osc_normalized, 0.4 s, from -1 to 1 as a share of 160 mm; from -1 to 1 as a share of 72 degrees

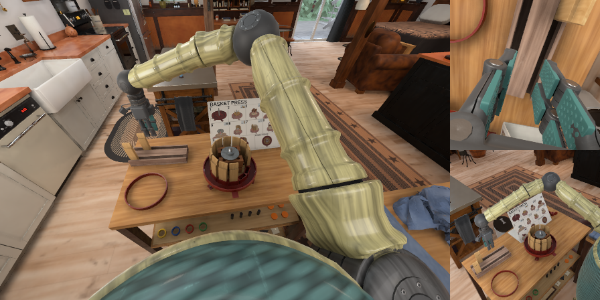R 811 111 216, -1 0 -100, 97 -24 -1, 30. Base. Camera 126 -27 705, 65 -23 -72, -33 -94 0

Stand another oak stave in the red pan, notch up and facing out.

[0.375, 0.371, -0.064, 0.002, 0.002, -0.006, 0.46, 0.000, 0.000, 0.000]
